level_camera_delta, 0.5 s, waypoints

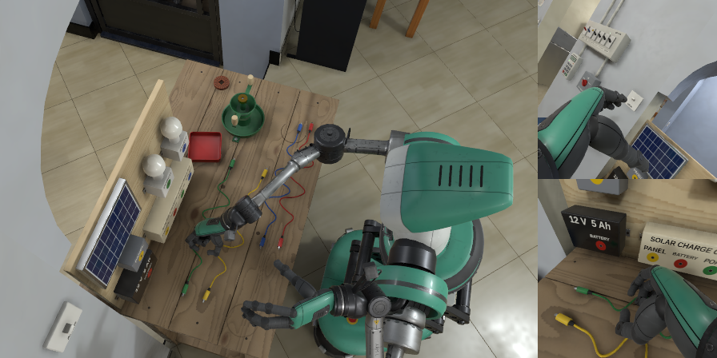R -142 1372 408, -16 85 -51, -95 0 30, 13, tips 17 27 106, 18 67 108, 6 43 74, -10 40 66, -22 39 60. L 29 920 209, -86 12 50, 51 33 79, 96, tips 15 12 123, 21 -106 124, 4 -106 125, -13 -107 122, -28 -104 102. Base. Camera 1423, 4 90 43, 100 -4 0

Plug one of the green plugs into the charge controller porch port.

R500499501499501501501t500500501i499501500m500500500r500500500l500500500 L501499502500500500500 B514572497
